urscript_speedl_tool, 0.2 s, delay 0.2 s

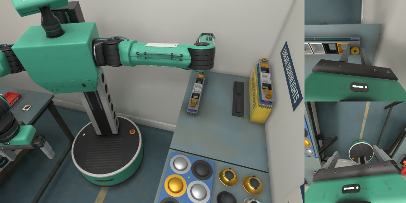R -400 518 291, 0 100 0, -100 0 -3, 110. L 266 763 984, 0 100 -1, 48 0 88, 35. Base. Camera 1633, -4 72 69, 100 6 0

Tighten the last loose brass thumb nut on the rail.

speedl(in_tool([0.000, 0.000, 0.000, 0.00, 0.00, 0.00]), a=5) # right
rq_move(0) # right
speedl(in_tool([-0.002, 0.001, 0.000, 0.01, 0.00, -1.07]), a=5) # left
rq_move(203) # left
set_base([0.000, 0.000, 0.00])
